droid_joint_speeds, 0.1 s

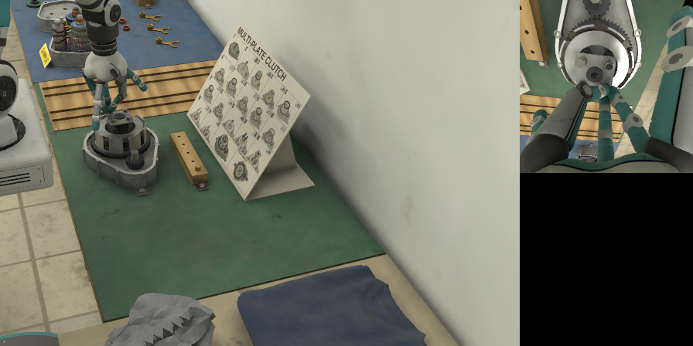R joints -43 18 129 0 33 -91, 349 275 946, 0 1 -100, -69 72 0, 0, tips 0 -7 146, 105 -34 135, 7 3 150, -6 3 150, -106 -34 135. Torso joints 725. Base. Camera 62 -1268 1859, 34 74 -58, 92 -38 6

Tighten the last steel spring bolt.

[0.00, -0.01, 0.01, -0.01, -0.02, 1.92, 1.00, 0.000, 0.000, 0.000, 0.000, 0.000, 0.000, 0.000, 0.000, 0.000, 0.000, 0.000, 0.000, 0.000, 0.000, 0.000, 0.000, 0.000, 0.000, 0.00]
